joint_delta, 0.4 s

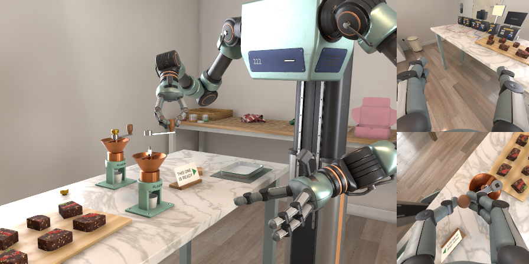R joints -9 45 138 67 -84 63, 375 -189 265, 24 52 -82, 91 -42 -1, 14, tips 0 -16 145, 12 14 146, -12 17 147. L joints -29 40 108 94 -4 29, 491 341 169, 92 -26 -29, -28 -96 -3, 126, tips 0 75 145, 12 -74 147, -12 -74 147. Torso joints 842. Base. Camera 934 807 422, -55 -82 -16, -83 55 1

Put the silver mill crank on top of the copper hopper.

R502474495484482488486t500520491i500485494m500483494 L500500500501500499500 B500500500
